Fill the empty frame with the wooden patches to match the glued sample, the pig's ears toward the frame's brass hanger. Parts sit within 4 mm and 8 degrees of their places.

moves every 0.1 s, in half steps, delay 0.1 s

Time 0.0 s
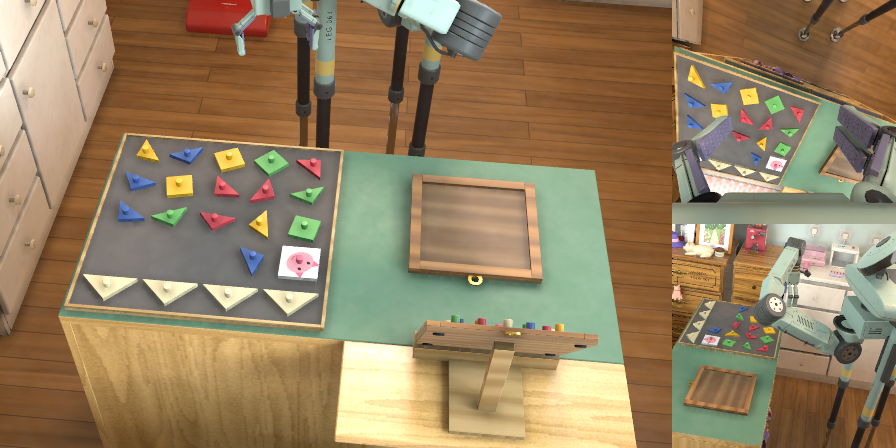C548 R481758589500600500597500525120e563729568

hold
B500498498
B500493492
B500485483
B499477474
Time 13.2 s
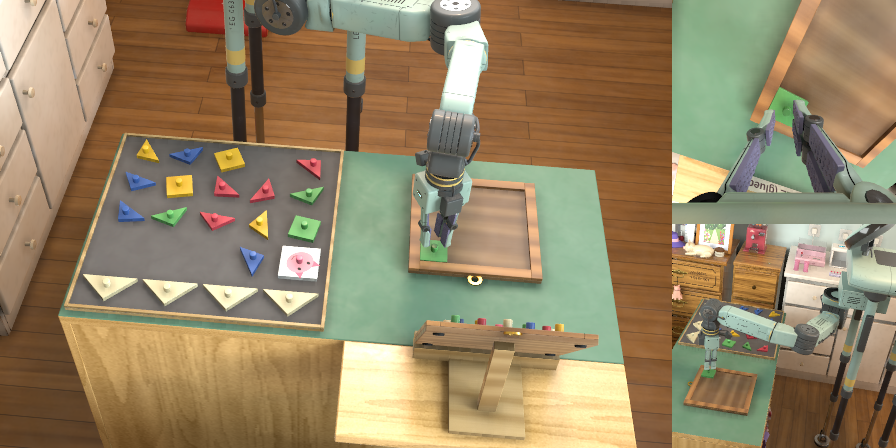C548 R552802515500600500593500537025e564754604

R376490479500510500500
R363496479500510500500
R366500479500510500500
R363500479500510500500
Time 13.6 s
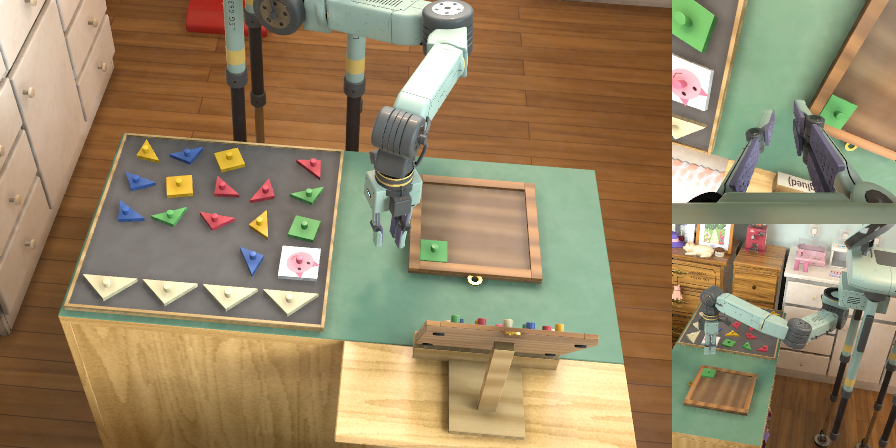C548 R529800511500600500595500530024e559752595

R359500479501510502500
R364500480501508502500
R361500480500510500500
R363500479500510500500
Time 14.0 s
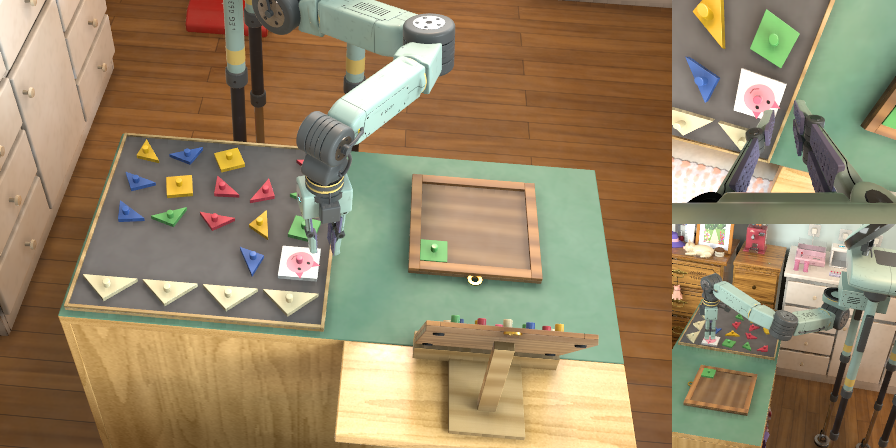C548 R500800507500600500597500524024e549751582

R363500479498510501500
R361500480498510501500
R363500479498510501500
R363500479500510500500
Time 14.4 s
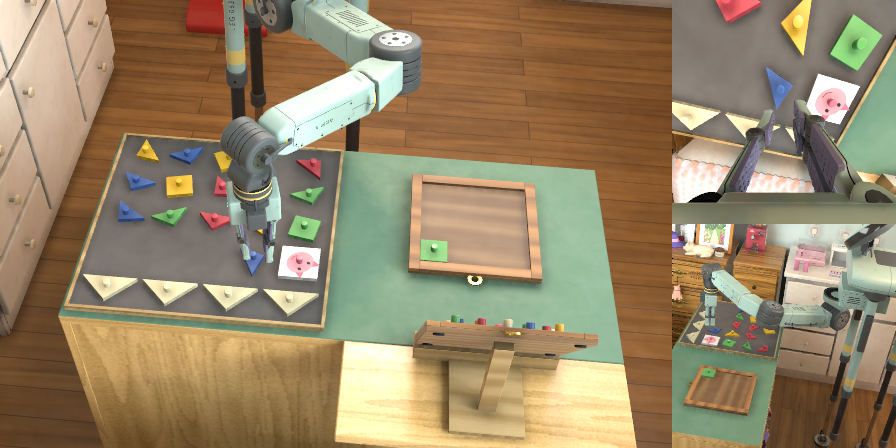C548 R471800503501600500599499517024e532750568

R366500479500510500500
R364500480498510501500
R363500479498510501500
R365500477498510501500
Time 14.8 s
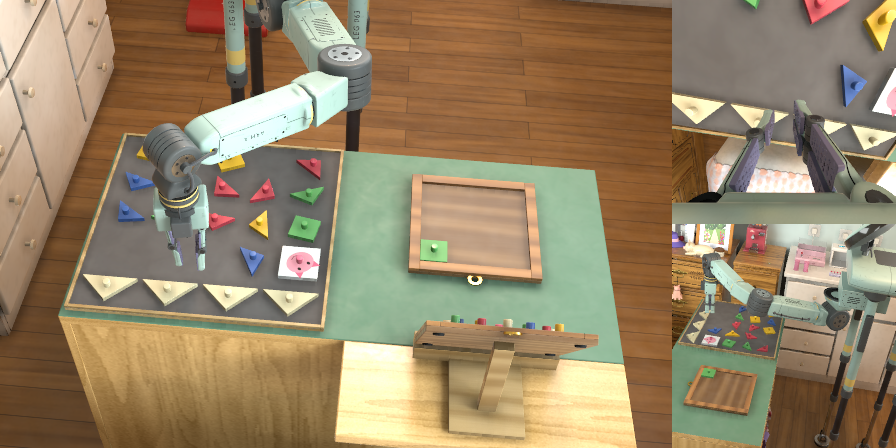C548 R442800498501600501600499509024e508750558

R369502480498510501500
R386506484498508501500
R415510486498508501500
R453516489
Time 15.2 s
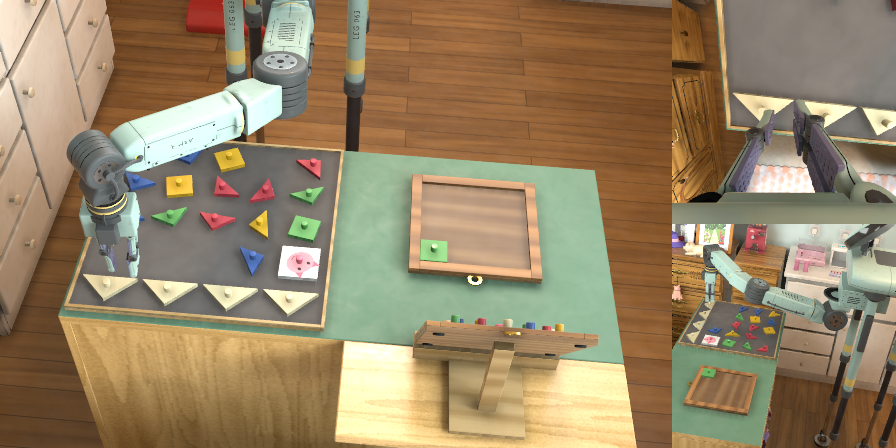C548 R415800494501600501600499503024e481751554

R479518495
R495520496
R499516498498502501500
R502510499
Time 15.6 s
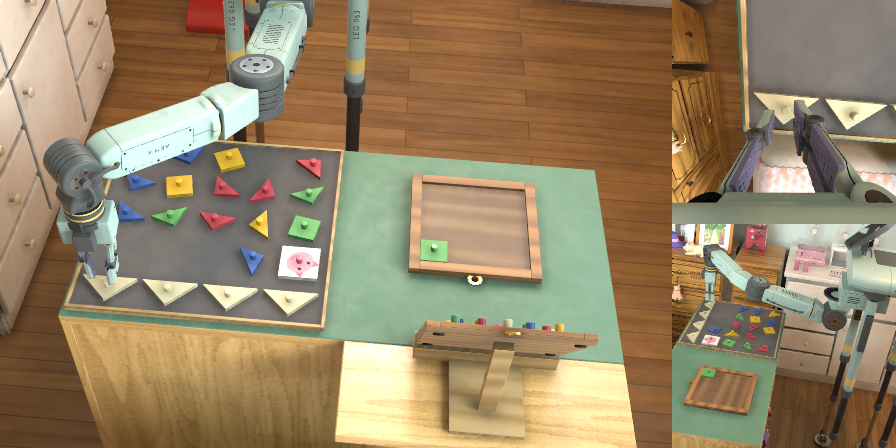C548 R409804493500600501600500501024e474753554

hold
hold
R500500500
R500502500
R503514500
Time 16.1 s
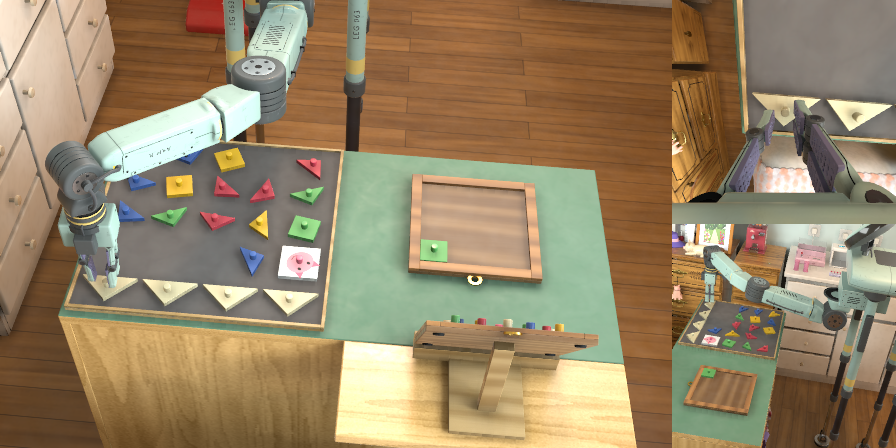C548 R409805493500600500600500500024e475754554

R504528499500500500476
R504528499
R503518500
hold
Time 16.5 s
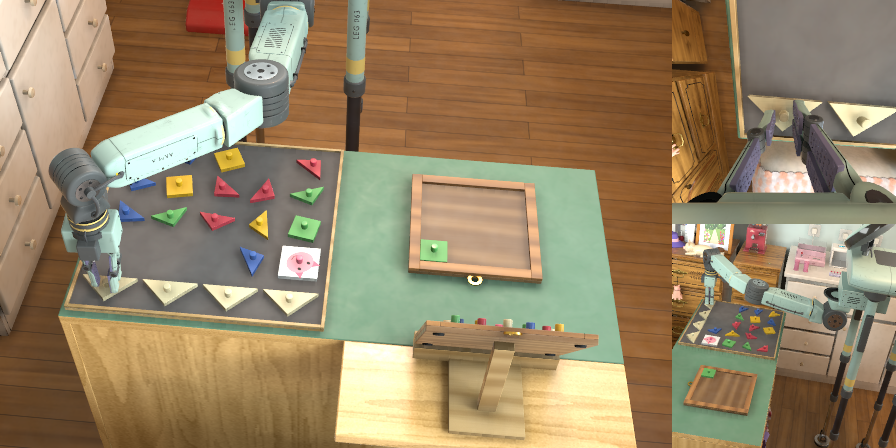C548 R409810493500600500600500500019e476756553

R500502500
hold
hold
hold
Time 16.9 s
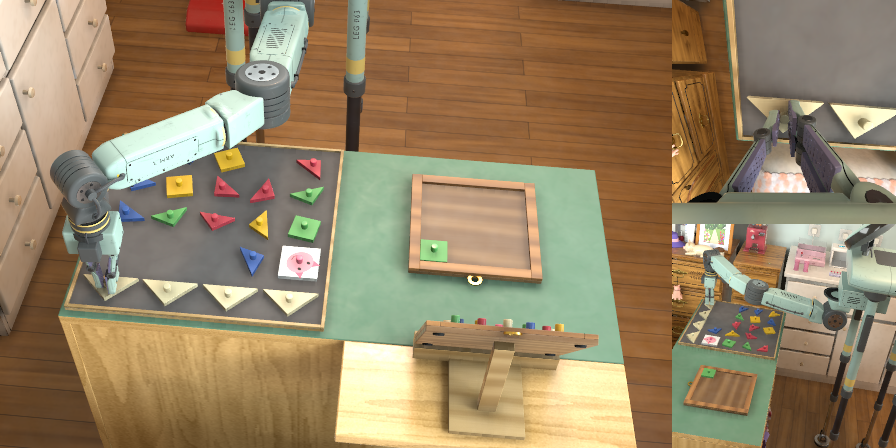C548 R410810493500600500600500500011e476756553

hold
R500476500
R504450499500496500500
R527438503500480500500
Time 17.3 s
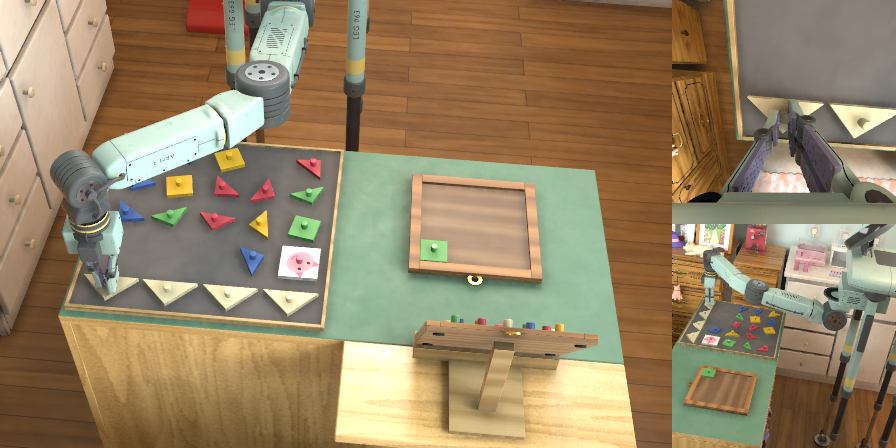C548 R410809493500600500600500500010e476756554

R555450508500462500500
R590466510500444500500
R615484515502436499500
R631494516503432500500
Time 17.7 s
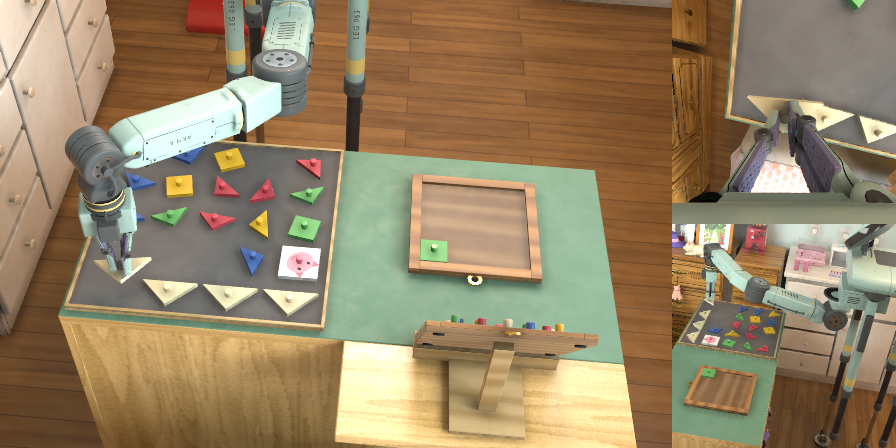C548 R420798494500600499597500524010e487750554

R634500517503432500500
R632500515503430500500
R634500517502430499500
R631500516502430499500
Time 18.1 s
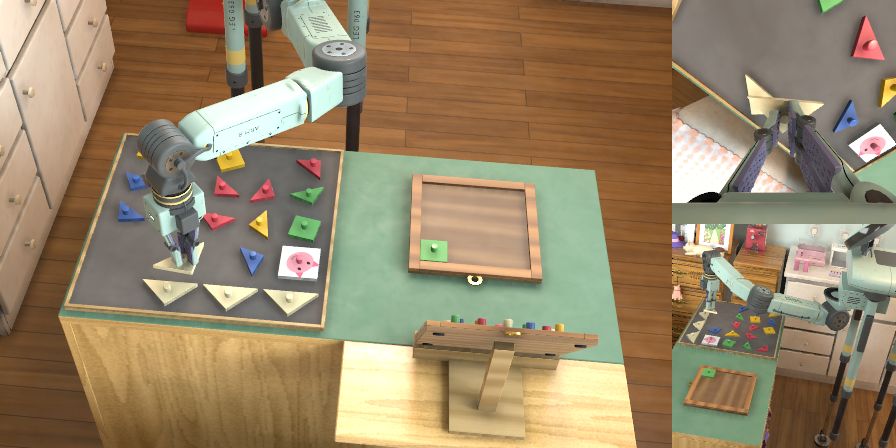C548 R447798498500600500574500567010e512748559

R634500516502430499500
R631500516502430499500
R631500516500432500500
R631500516500432500500
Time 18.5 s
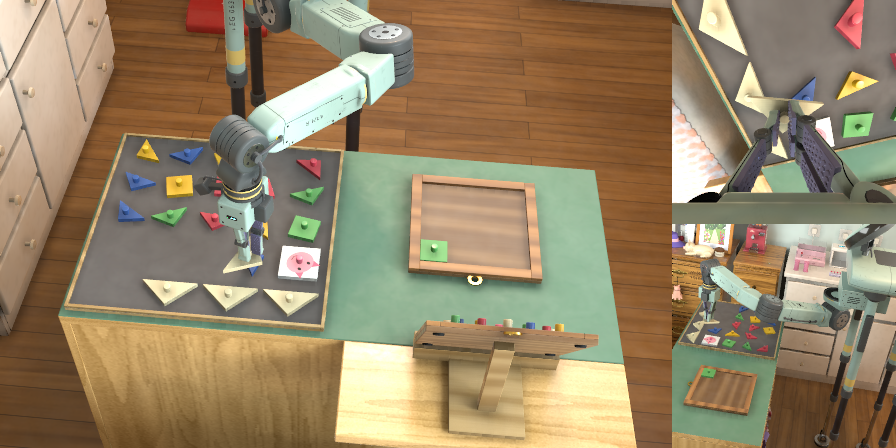C548 R474797501500600500532500595010e532746570

R628500516500434500500
R628500516502432499500
R628500516502432499500
R628500516502432499500
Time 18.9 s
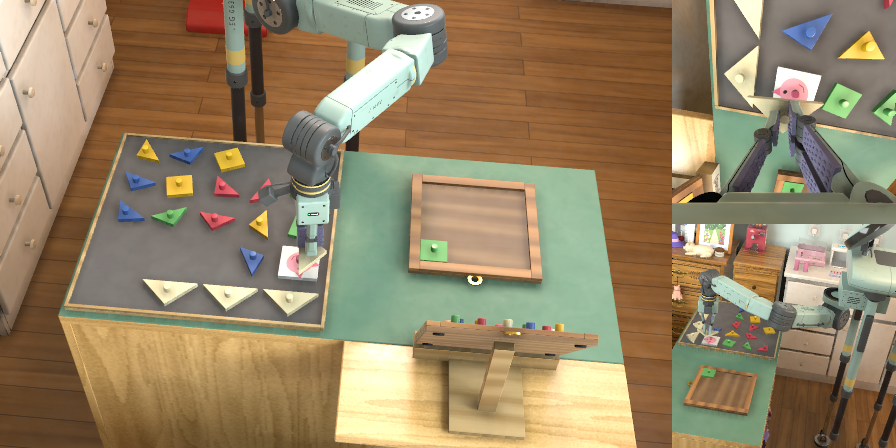C548 R502798504500600500483500599010e547744583

R634500516500432500500
R631500516500432500500
R628500516500432500500
R628500516502432499500
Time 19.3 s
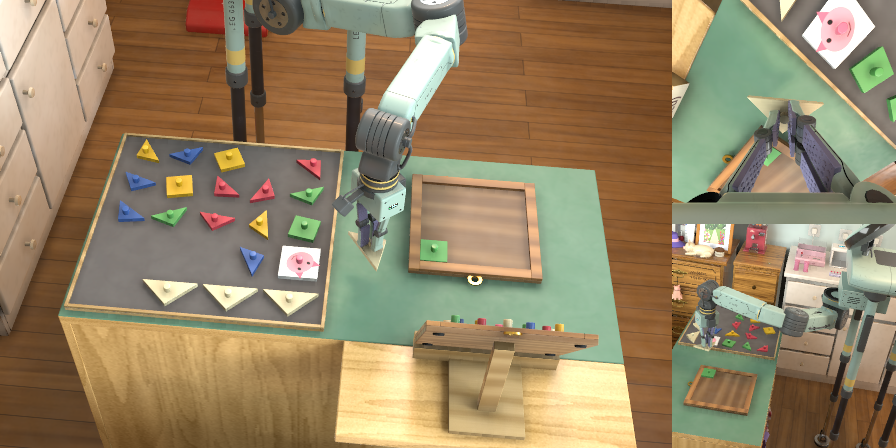C548 R529797508499600500438500579010e556743594

R629500517502432499500
R631500516499432498500
R625500515499434498500
R607504513499438498500
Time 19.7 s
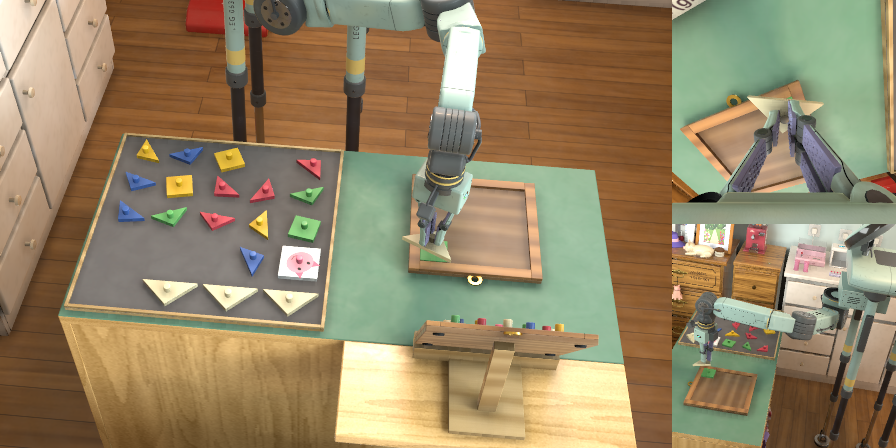C548 R556797511499600500408499540010e560743601

R577510509500446497500
R546516507500464497500
R521518502500484500500
R506518501500496500500
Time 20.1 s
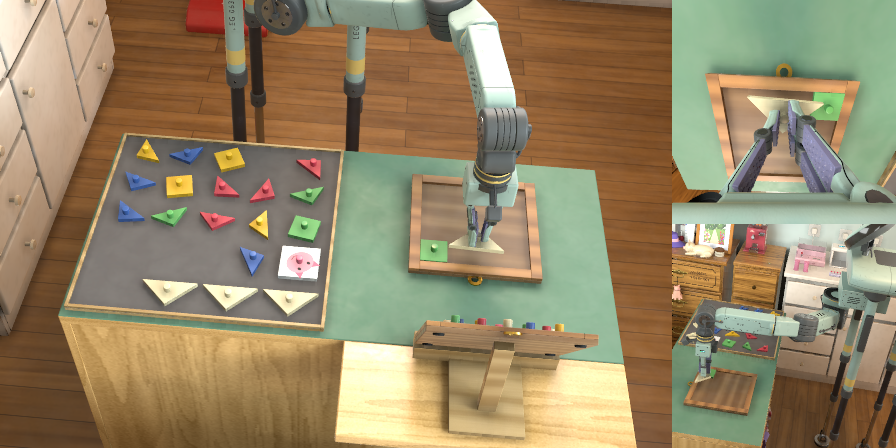C548 R573799514500600500400500502010e561745603

R502516499
R499510498
hold
hold
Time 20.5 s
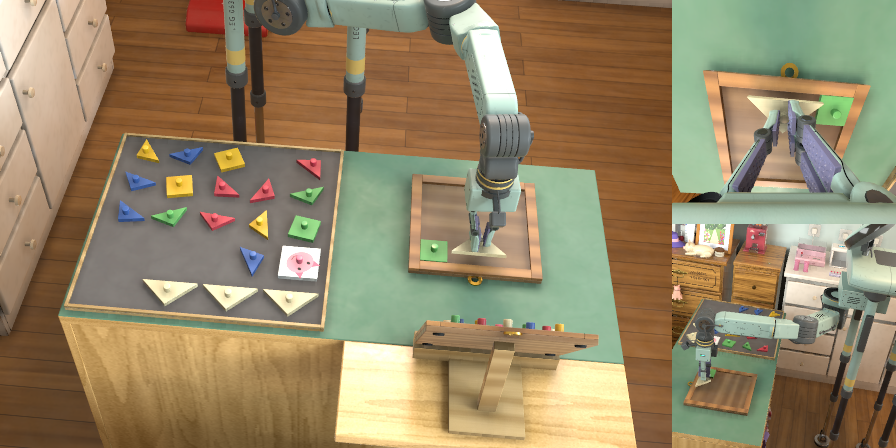C548 R574803514500600500400500500010e562746603

hold
R500512500
R500526500500498500500
R500530500
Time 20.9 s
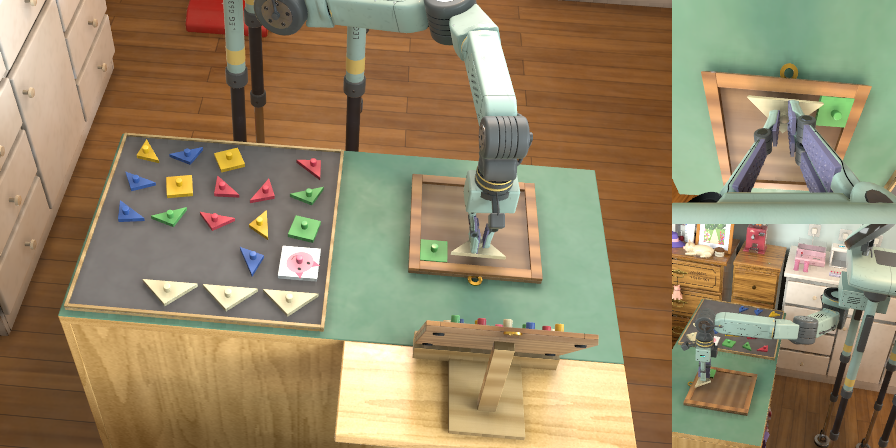C548 R574804514500600500400500500010e562746603

R500524500
R497516500
R495510496
R494506495
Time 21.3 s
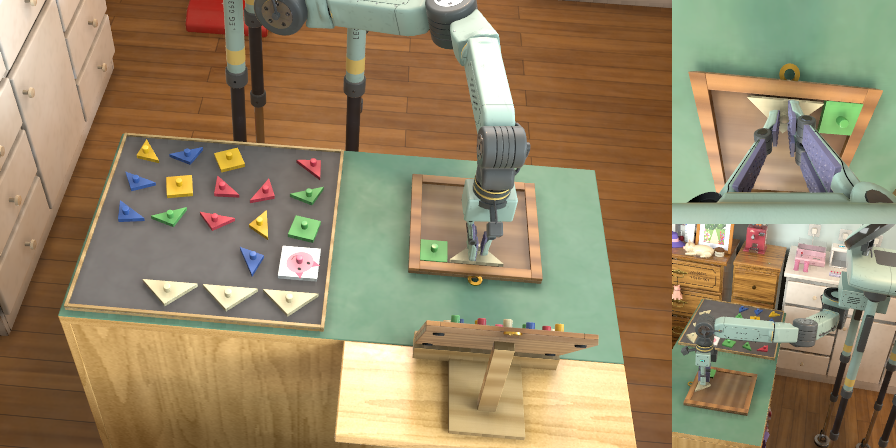C548 R574809513500600500400500499010e563749603

R495502493
R498500497
hold
hold
R499500498500500500510
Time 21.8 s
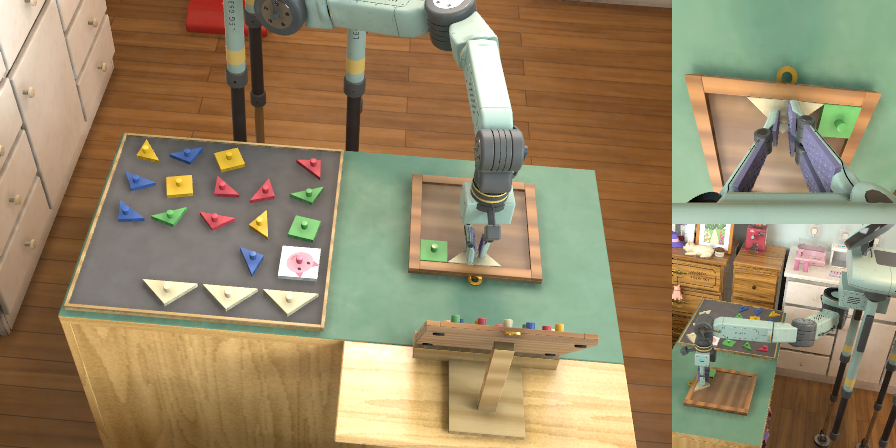C548 R573809513500600500400500500010e562749602

R499500498500500500509
hold
hold
hold
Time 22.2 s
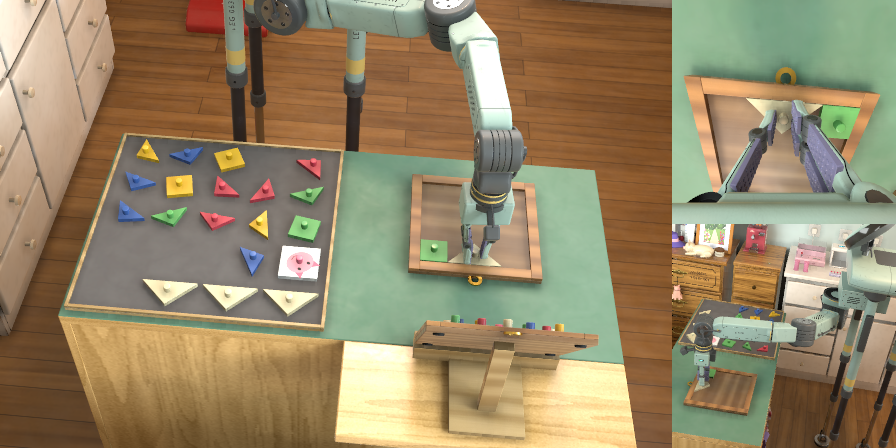C548 R573809512500600501400500500019e562749602

hold
R501476502
R496454501500500500505
R474452494499504498500
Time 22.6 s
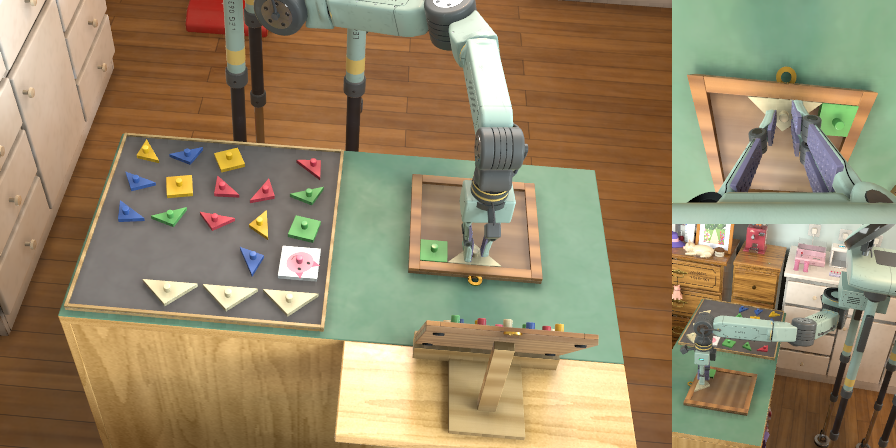C548 R573806513500600500400500500019e562749602

R445470487500508500500
R410484480500510500500
R382490475500510500500
R371496473500510500500
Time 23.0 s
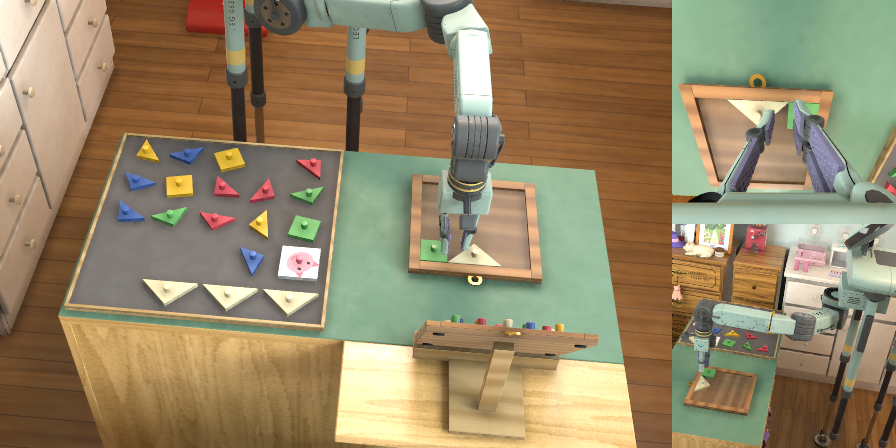C548 R559800509500600500400500505024e560744600

R370500471501510502500
R367500471501512502500
R367500471500512500500
R368500472498512501500
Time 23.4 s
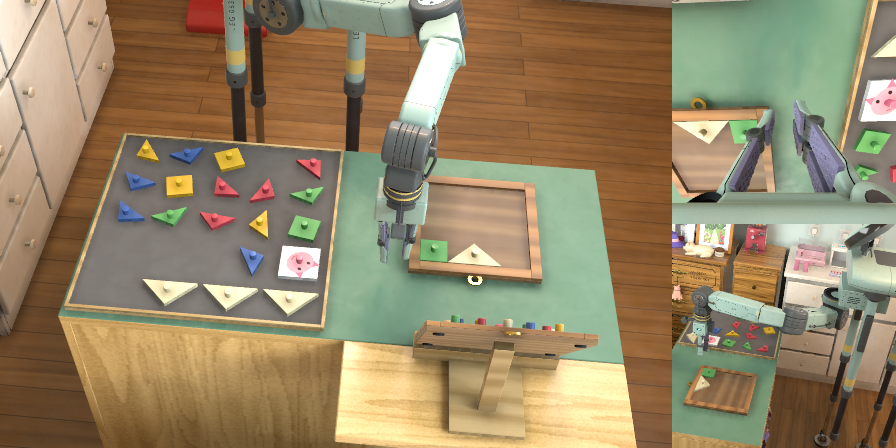C548 R532800504500600501401500513024e554742592

R373500472498510501500
R373500472501510502500
R370500471500510500500
R370502471500512500500
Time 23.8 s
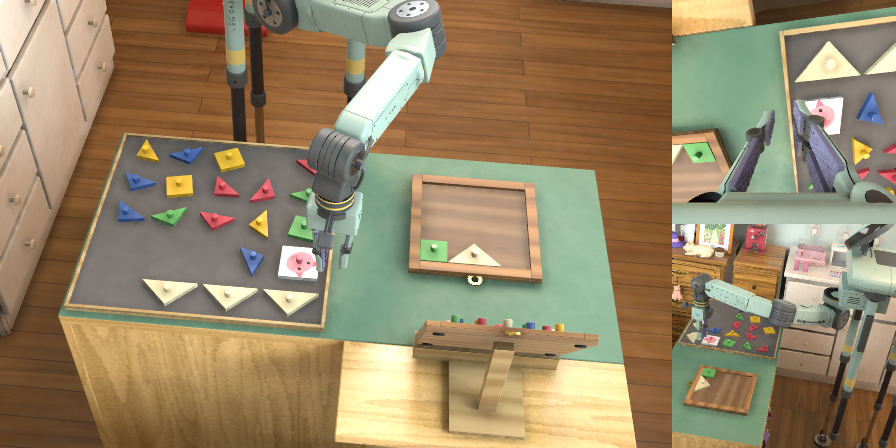C548 R504800498500600501402500521024e544742581

R371500473498512501500
R368500472498512501500
R377502474498510501500
R394506477500510500500
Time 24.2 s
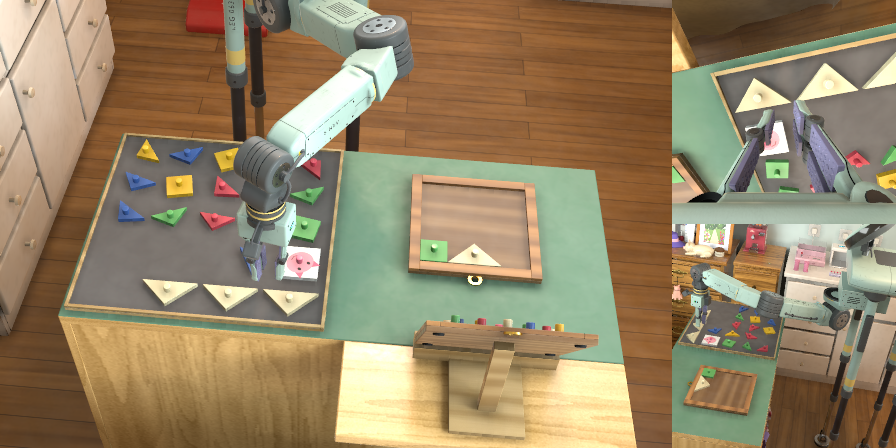C548 R477800492500600500404500529024e529742569

R420510483500508500500
R454514490498506501500
R478516496
R496518498
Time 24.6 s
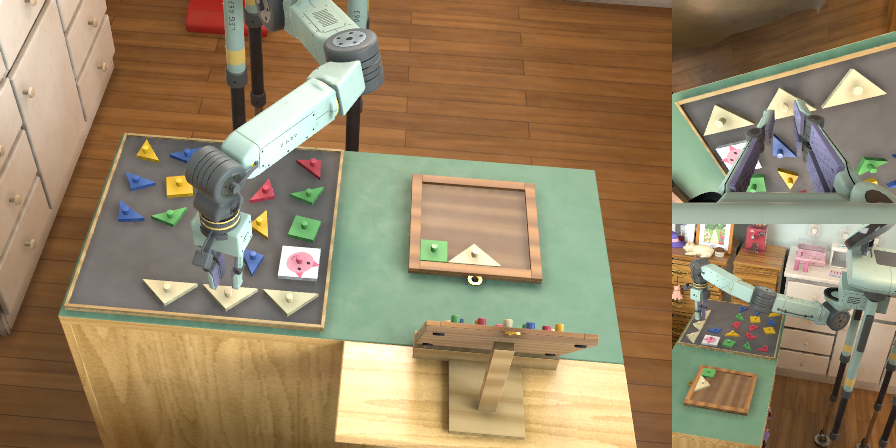C548 R463802489500600500406500534024e516744562

R499516498
R502510499
hold
hold
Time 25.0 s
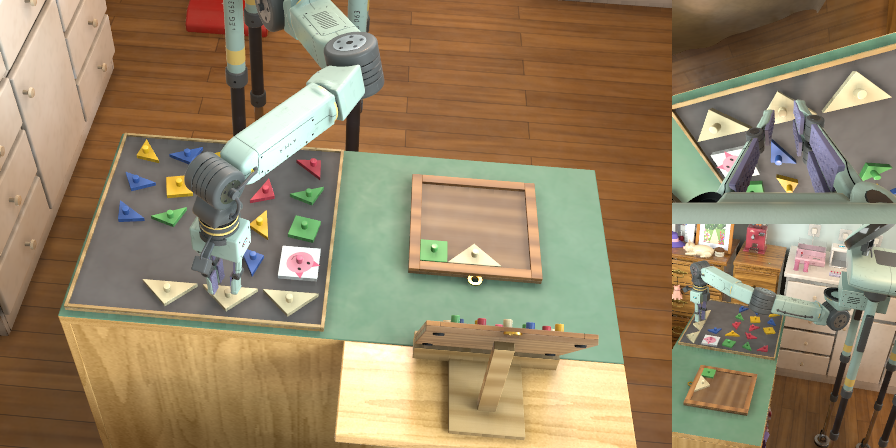C548 R462805488500600500406500534024e516746561

hold
R503516500
R506528501500500500476
R506530501
R502516499
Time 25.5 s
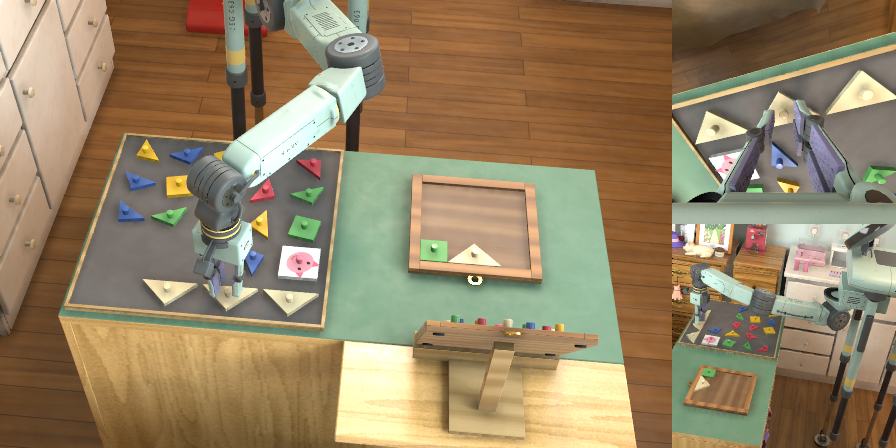C548 R463808489500600500406500534023e517747561

R500508500
hold
hold
hold
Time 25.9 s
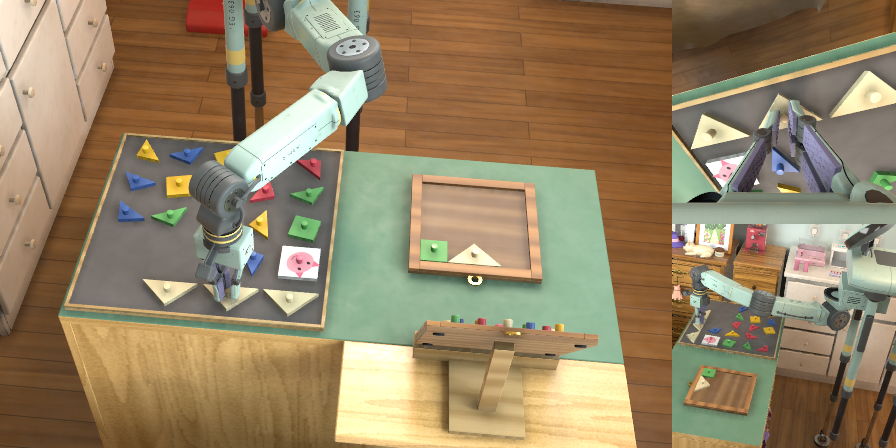C548 R463810488500600500406500534011e517748561

hold
R500478500
R504452502502498499500
R521438510500486500500
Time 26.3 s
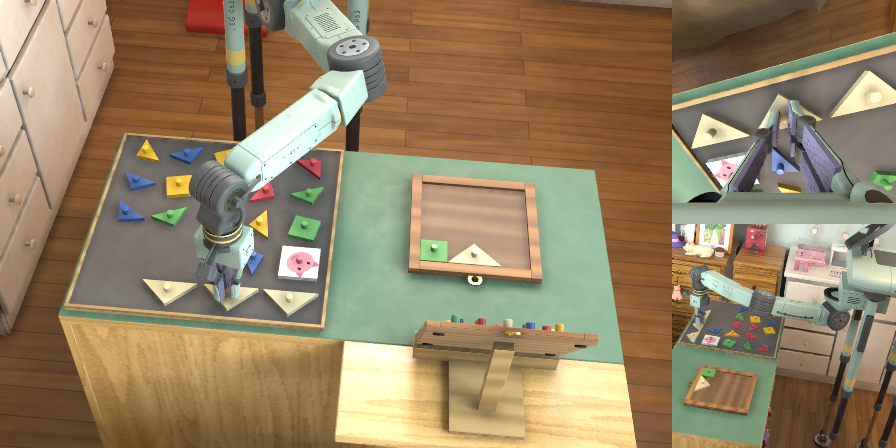C548 R463809488500600500406500534010e517747561

R545446522500472500500
R578464538500460500500
R598482549500454500500
R611496554501450502500
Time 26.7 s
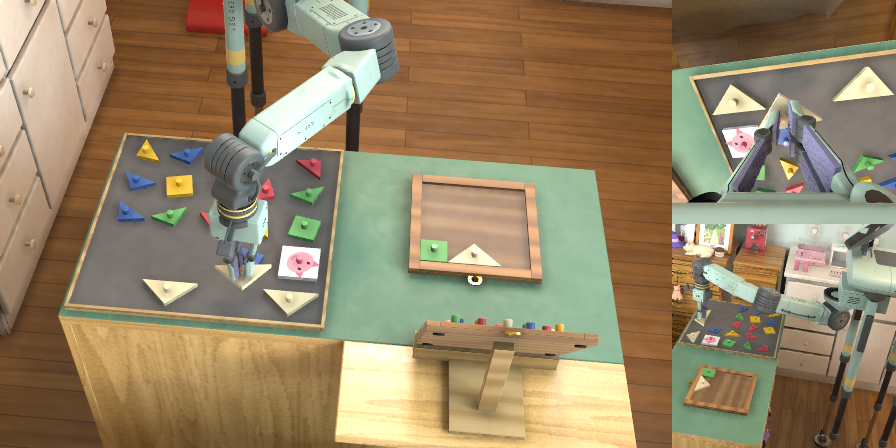C548 R472798493500600499401500517010e524741567

R609500555503450500500e585496565
R611500554503448500500e581506568
R611500554503448500500e574504571
R608500554503450500500e564494575
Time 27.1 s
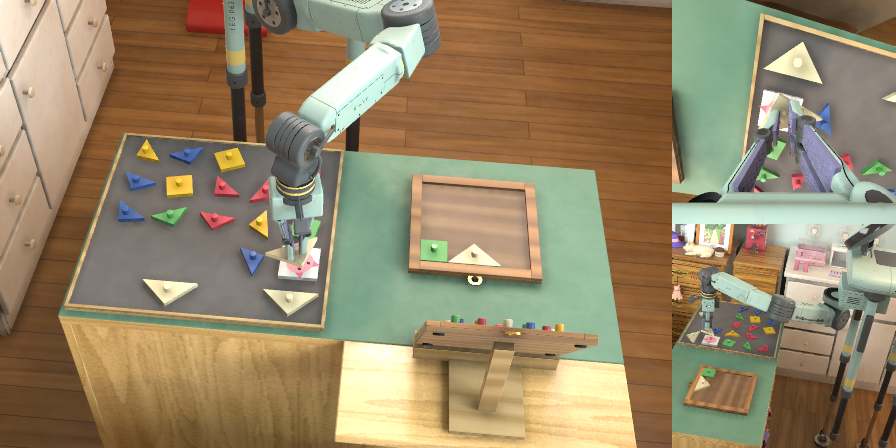C548 R495797504500600499402500480010e543739581

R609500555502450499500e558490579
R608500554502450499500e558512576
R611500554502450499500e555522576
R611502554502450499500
